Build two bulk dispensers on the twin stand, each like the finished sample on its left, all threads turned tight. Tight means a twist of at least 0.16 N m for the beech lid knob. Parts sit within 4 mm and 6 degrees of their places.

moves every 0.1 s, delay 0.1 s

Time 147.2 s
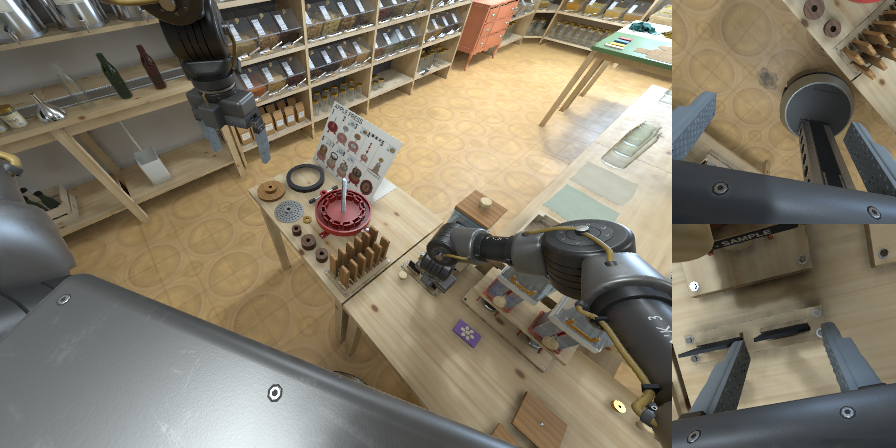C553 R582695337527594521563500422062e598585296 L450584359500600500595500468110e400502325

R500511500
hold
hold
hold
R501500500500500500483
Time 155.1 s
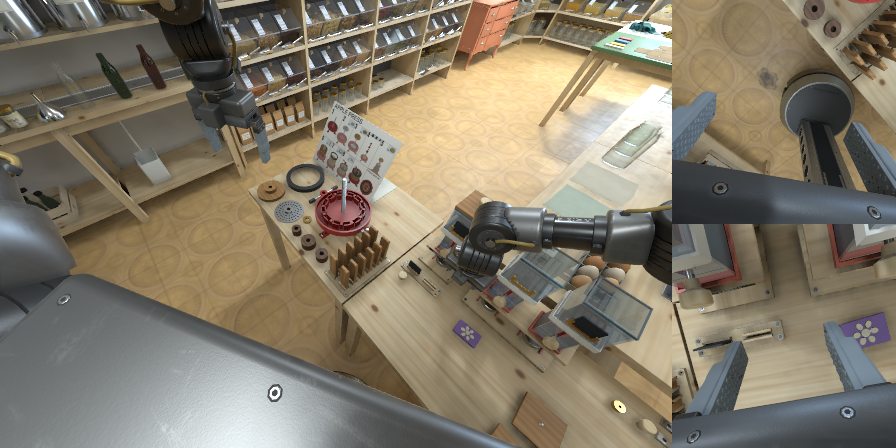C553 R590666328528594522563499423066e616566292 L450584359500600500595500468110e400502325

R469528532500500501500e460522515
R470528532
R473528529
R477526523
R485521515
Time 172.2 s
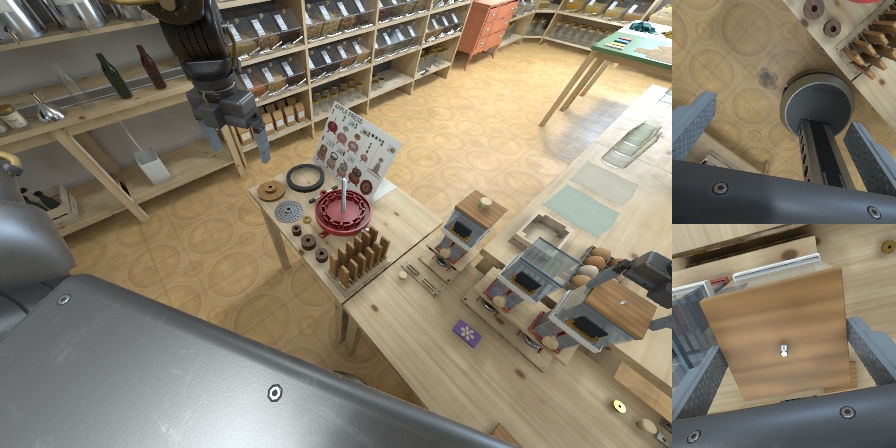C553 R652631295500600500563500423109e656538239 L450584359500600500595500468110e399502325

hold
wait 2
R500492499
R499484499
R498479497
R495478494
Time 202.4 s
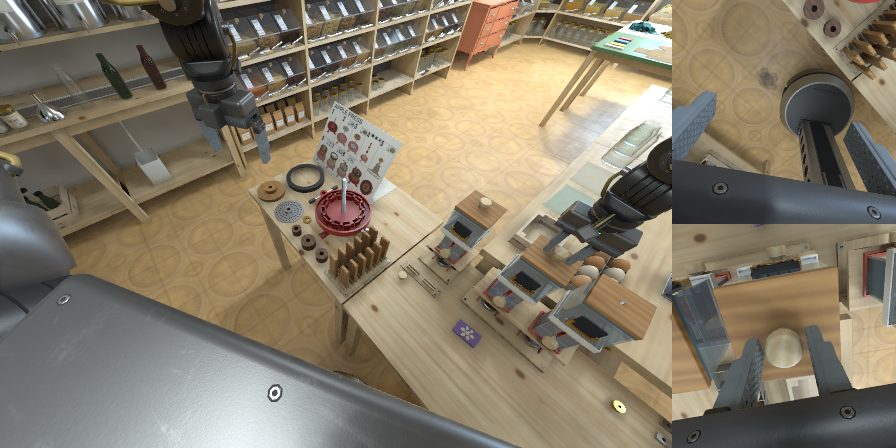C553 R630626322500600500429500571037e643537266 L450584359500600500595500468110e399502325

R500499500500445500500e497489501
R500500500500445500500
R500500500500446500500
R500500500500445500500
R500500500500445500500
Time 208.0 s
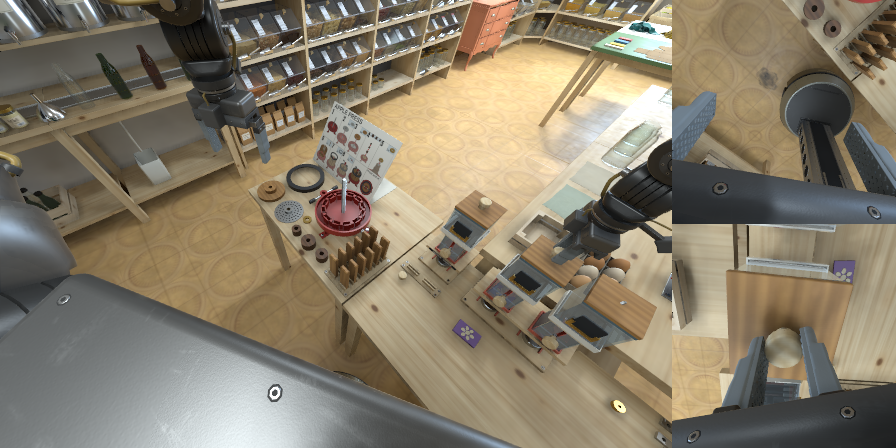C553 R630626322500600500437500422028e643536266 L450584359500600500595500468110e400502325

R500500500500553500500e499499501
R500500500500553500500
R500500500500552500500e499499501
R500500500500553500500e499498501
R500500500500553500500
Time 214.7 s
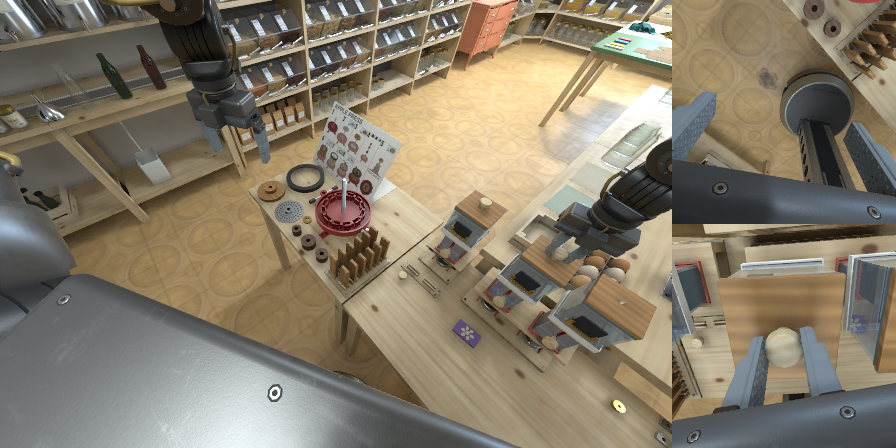C553 R630626322500600500567500426028e643536267 L450584359500600500595500468110e400502325

R500501500500554500500e500501500
R501501500500554500500e499499501
R500501500500554500500
R500501500500554500500e500500500
R501501500500554500500e499498501
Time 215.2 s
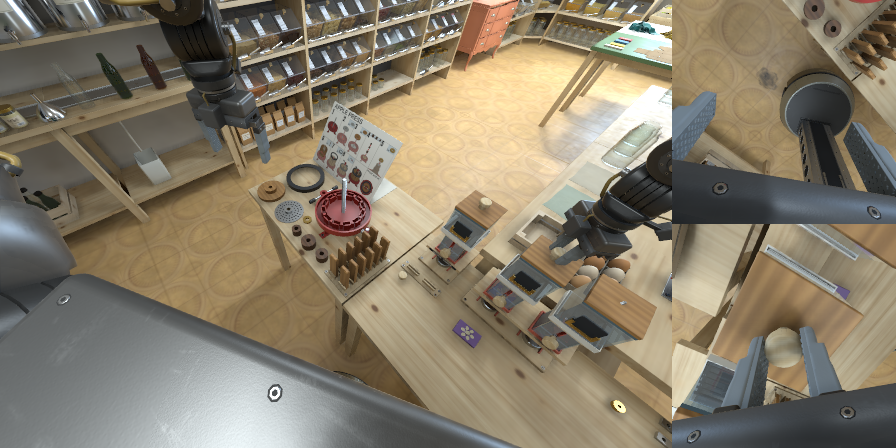C553 R630626322500600500474500403028e643536266 L450584359500600500595500468110e400502325

R500501500500554500500
R500501500500554500500e499499501
R500500500500554500500
R500500500500553500500e500500500
R500500500500554500500e499498501
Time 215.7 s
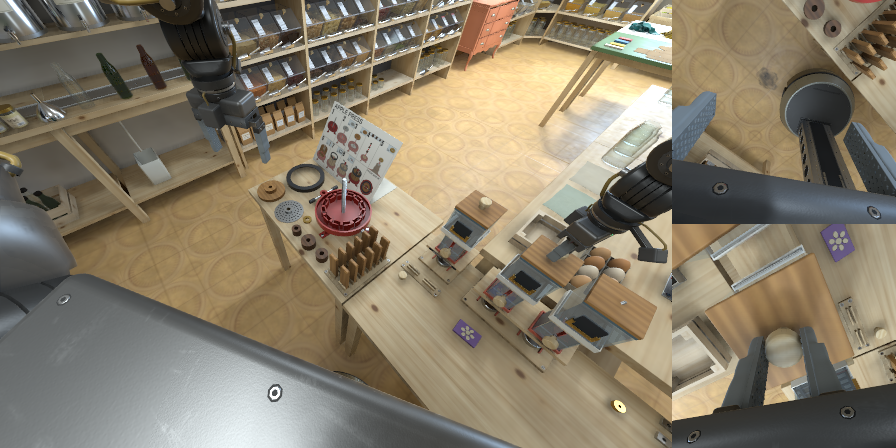C553 R630626322500600500405500469028e643536266 L450584359500600500595500468110e400502325

R500500500500553500500
R500500500500553500500e501505500
R500500500500554500500
R500500500500542500500
R500500500500520500500
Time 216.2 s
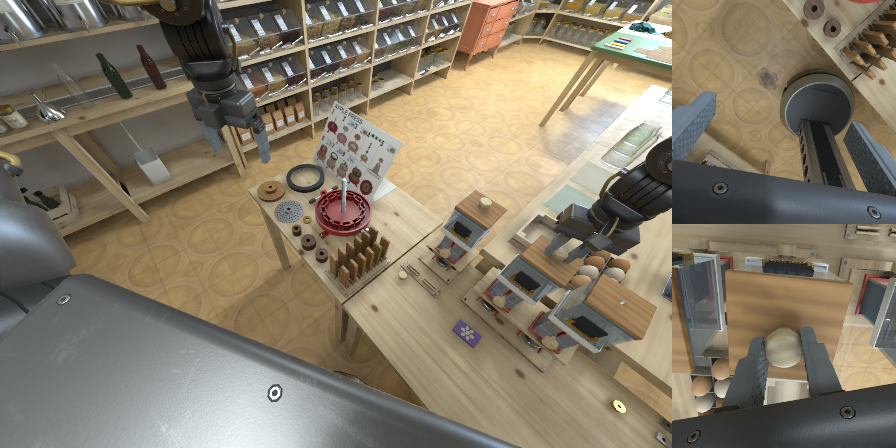C553 R630626322500600500421500562028e643538266 L450584359500600500595500468110e400502325

hold
hold
R500500500500500500510
R500500500500500500509
hold
hold
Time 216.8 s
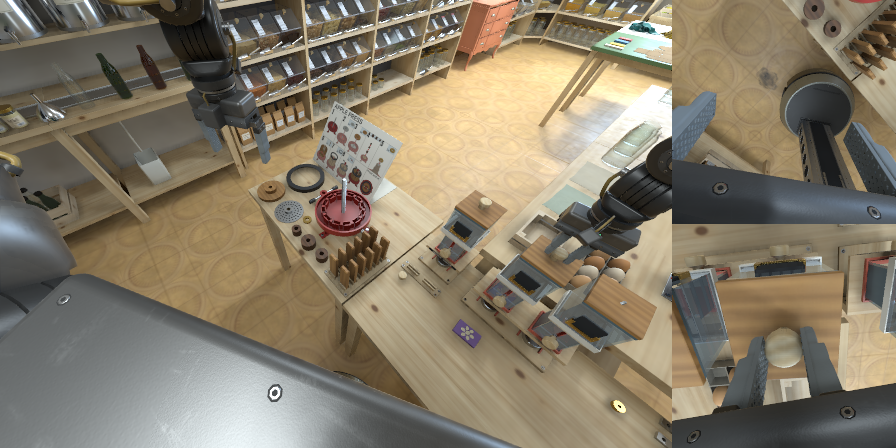C553 R630626322500600500428500569035e644539266 L450584359500600500595500468110e400502325

R500500500500496500500
R500500500500477500500e499494500
R500500500500457500500
R500500500500447500500
R500500499500445500500e497491502
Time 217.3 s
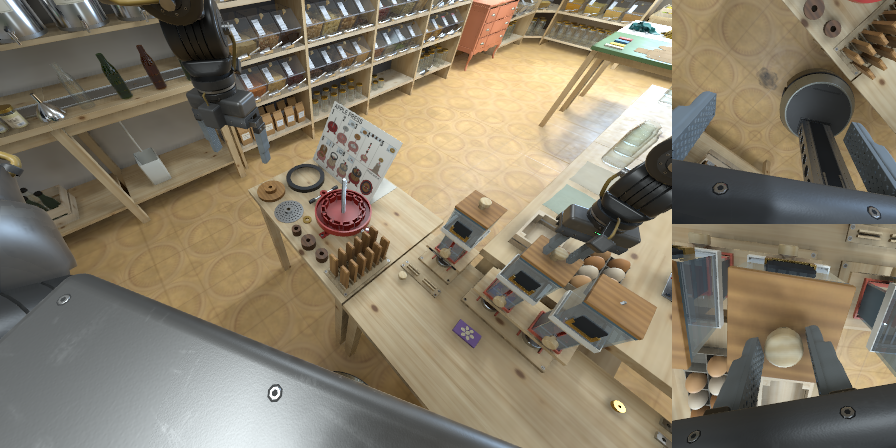C553 R630626322500600500410500543037e643537266 L450584359500600500595500468110e400502325

R500499500500445500500
R500499500500445500500
R500500500500445500500
R500500500500445500500e496490502
R500500499500444500500e498495501
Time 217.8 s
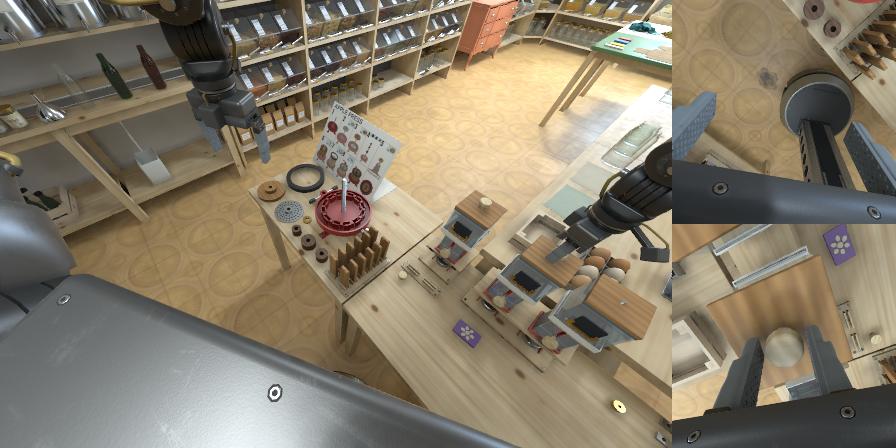C553 R630626322500600500416500445037e642533267 L450584359500600500595500468110e400502325

R500499500500444500500
R500500499500445500500e500502501
R500500500500445500500
R500501499500445500500
R500500500500445500500e501501499
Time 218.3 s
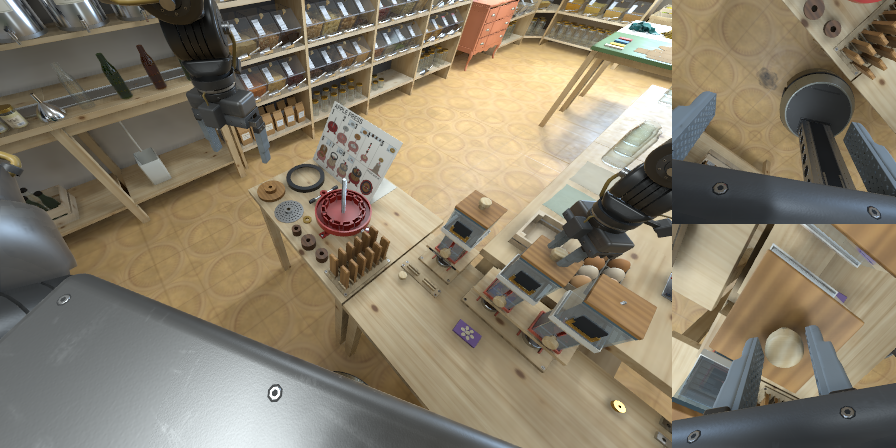C553 R630626322500600500504500400037e641531267 L450584359500600500595500468110e400502325

R500499500500445500500
R500500500500445500500e501504500
R500500500500444500500
R500500499500445500500e501501499
R500499501500445500500
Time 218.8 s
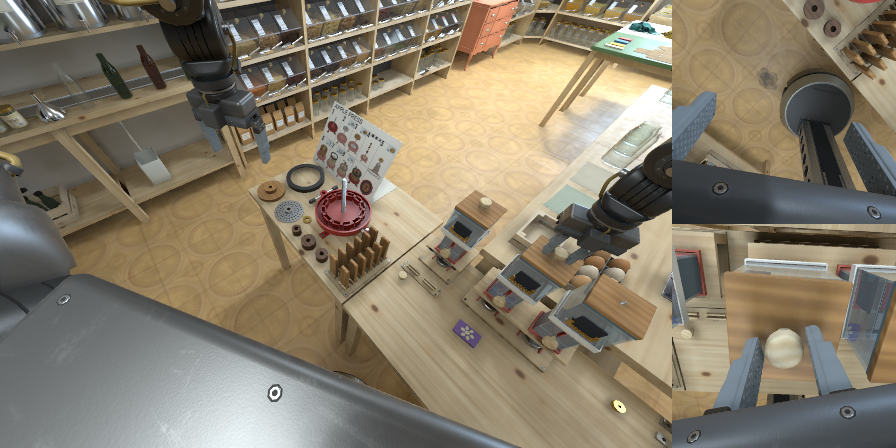C553 R630626322500600499587500451037e641532267 L450584359500600500595500468110e400502325

R500500500500446500500e500500500
R500500500500445501500e501502499
R500500499500445501500
R500500500500445500500e500500500
R500499500500444500500
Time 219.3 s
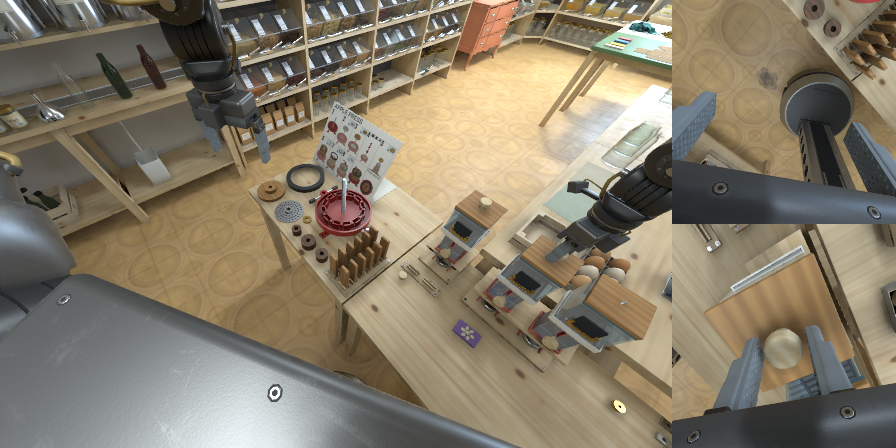C553 R630626322500600500587501549037e641531267 L450584359500600500595500468110e400502325

R500500499500445500500
R500499500500449500500e501502499
R500500500500467500500
hold
hold
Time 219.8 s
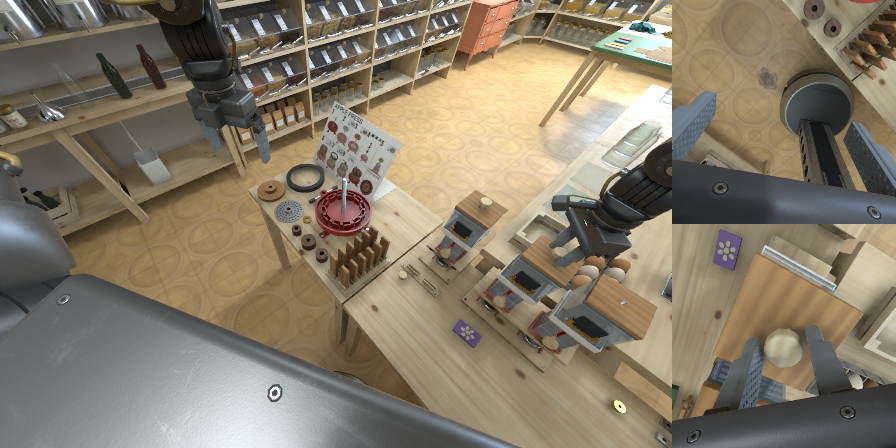C553 R630626322500600499517500599037e641532267 L450584359500600500595500468110e400502325

hold
R499500500500500500484
hold
hold
hold
hold
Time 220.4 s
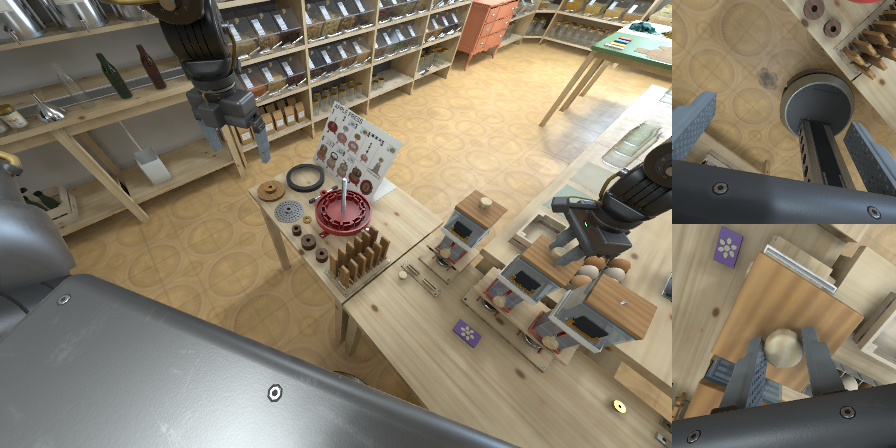C553 R630626322500600500515500599029e641531267 L450584359500600500595500468110e400502325

hold
R500500500500502500492
R500500500500508500500
R500501500500517500500
R500501500500532500500
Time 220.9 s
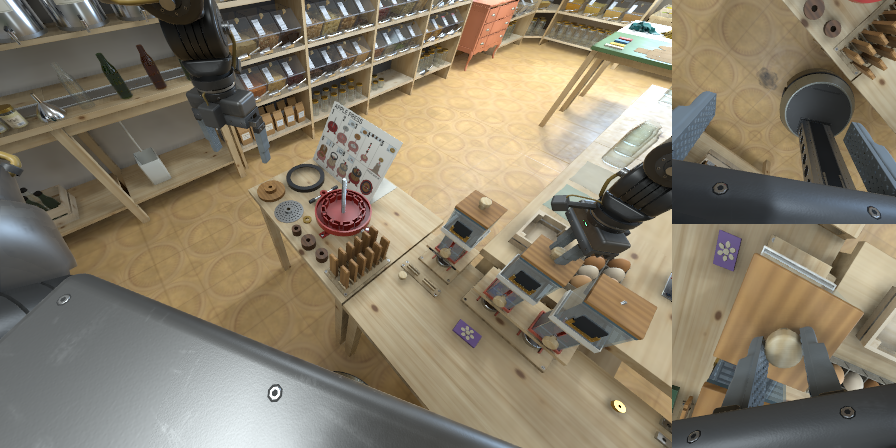C553 R630626322500600500523500597028e641532267 L450584359500600500595500468110e400502325

R500501500500546500500
R500501500500552500500
R500501500500553500500
R500501500500554500500e502506499
R500501500500554500500e500499500
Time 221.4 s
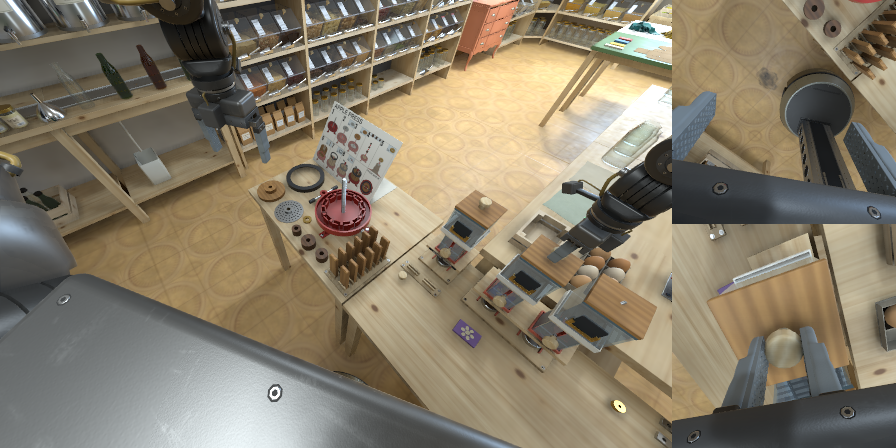C553 R630626322500600500590500545028e643536267 L450584359500600500595500468110e400502325

R500501500500553500500
R500501500500553500500e499499501
R500501500500554500500
R500501500500554500500e501502499
R500501500500554500500e499498501
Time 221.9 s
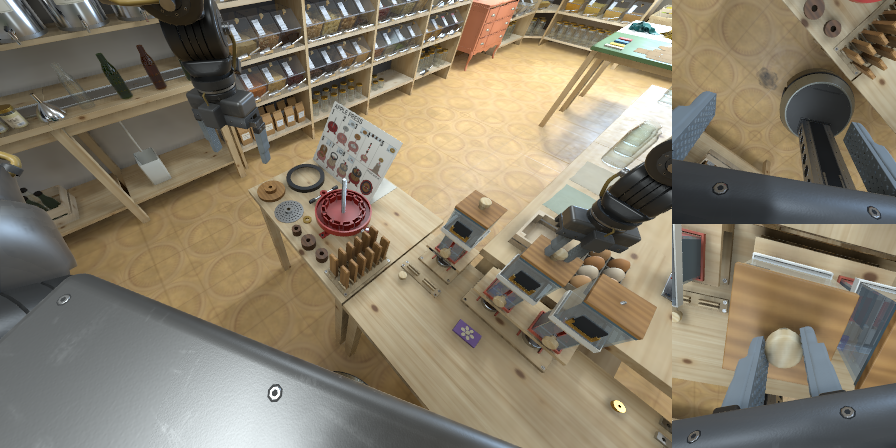C553 R630626322500600500586500449028e643536267 L450584359500600500595500468110e400502325

R500501500500554500500
R500500500500554500500e500501500
R500500500500553500500e499498501
R500500500500553500500
R500500500500554500500e499498501
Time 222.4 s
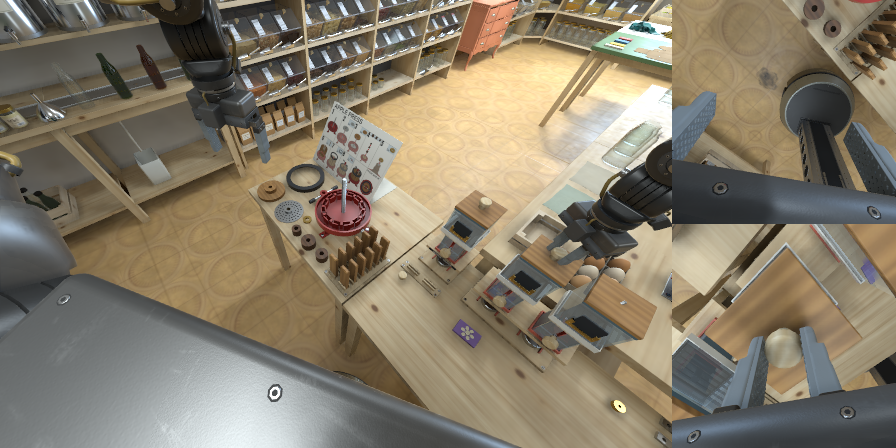C553 R630626322500600500504500400028e643536266 L450584359500600500595500468110e400502325

R500500500500554500500
R500500500500553500500e501502499
R500500500500553500500e499498501
R500500500500554500500
R500500500500554500500e500500500
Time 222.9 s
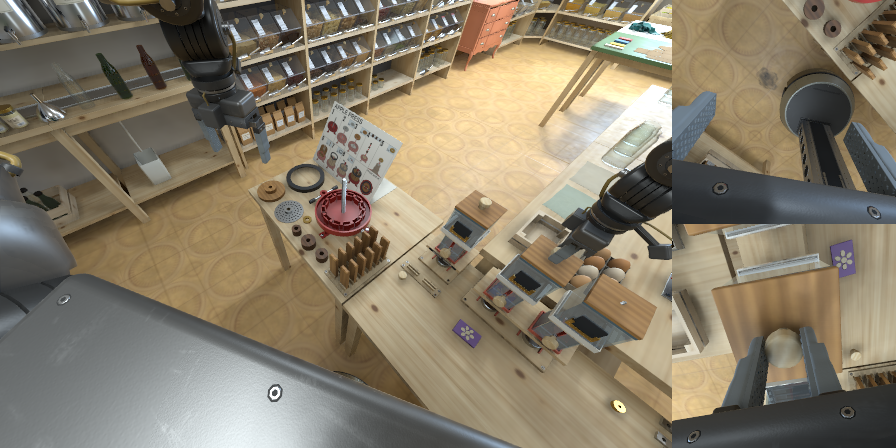C553 R630626322500600500418500442028e643536266 L450584359500600500595500468110e400502325

R500500500500554500500e499498501
R500500500500553500500
R500500500500554500500e501502499
R500500500500554500500e499498501
R500500500500550500500
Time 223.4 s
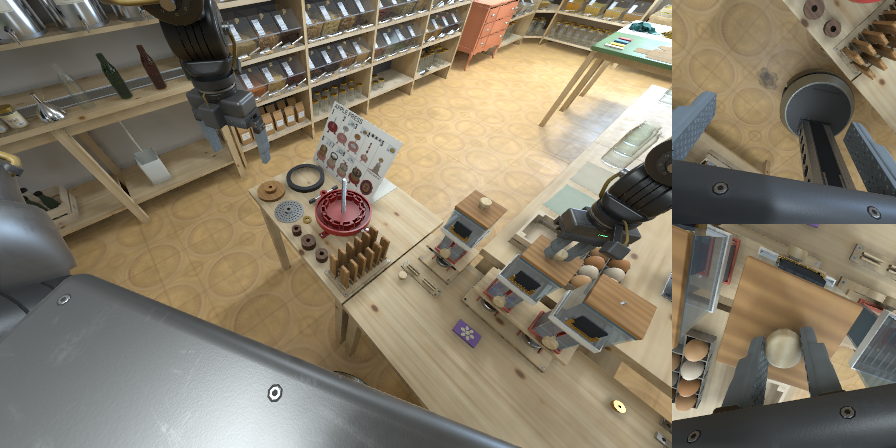C553 R630626322500600500407500537028e643537266 L450584359500600500595500468110e400502325

R500500500500532500500
hold
R500500500500502500500
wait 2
R500500500500500500510
R500500500500500500509
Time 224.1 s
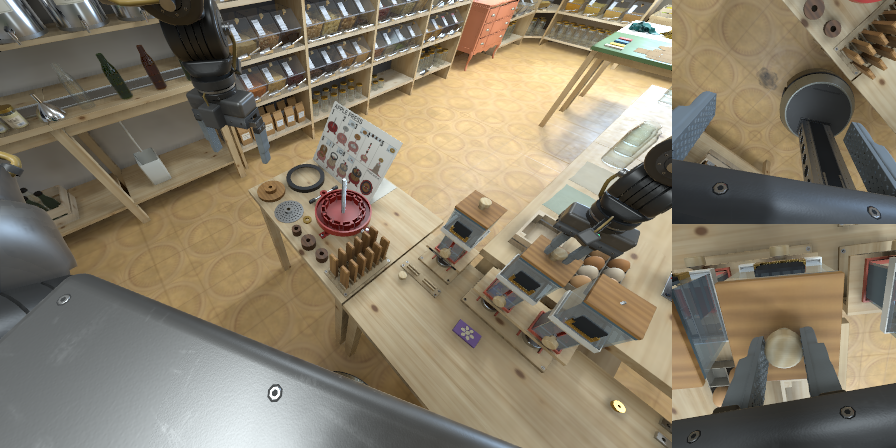C553 R630627322500600500428500569028e643538266 L450584359500600500595500468110e400502325

hold
hold
R500500500500496500500
R500500500500477500500e498493501
R500500500500457500500
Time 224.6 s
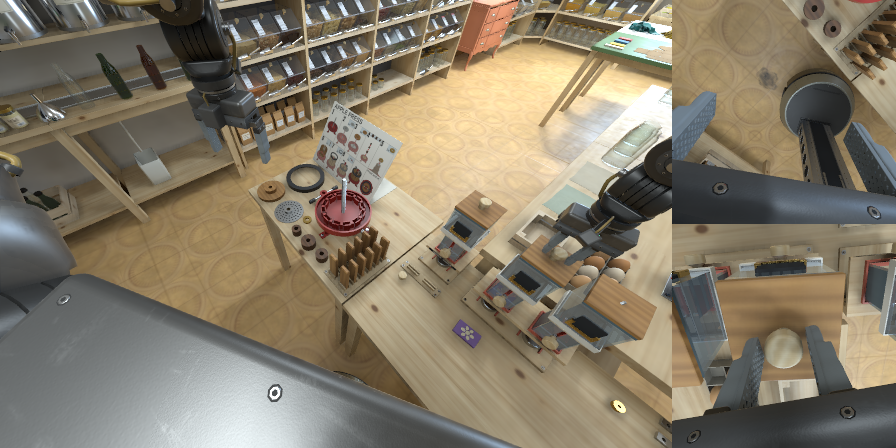C553 R630627322500600500424500565037e643538266 L450584359500600500595500468110e400502325

R500499499500447500500
R500499499500445500500e497492502
R500500500500445500500
R500500500500445500500
R500500500500445500500
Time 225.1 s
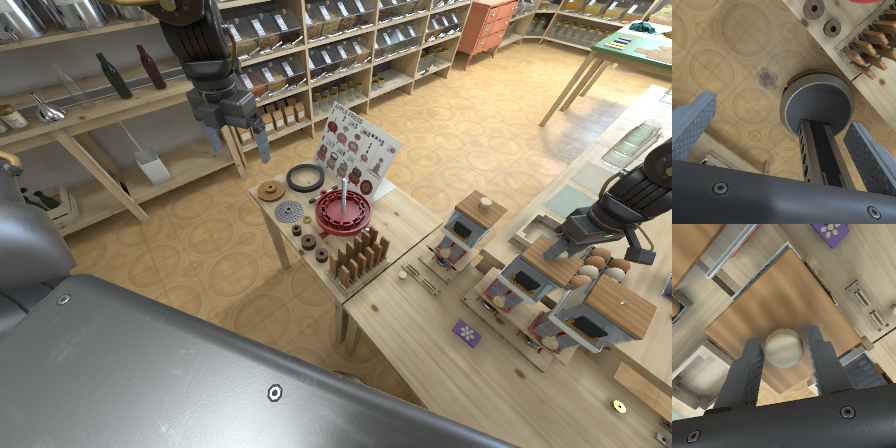C553 R630627322500600500404500473037e642533267 L450584359500600500595500468110e400502325

R500500500500445500500
R500500500500445500500e500500500
R500500500500445500500
R500500499500445500500e501501499
R500499500500445500500e501503500
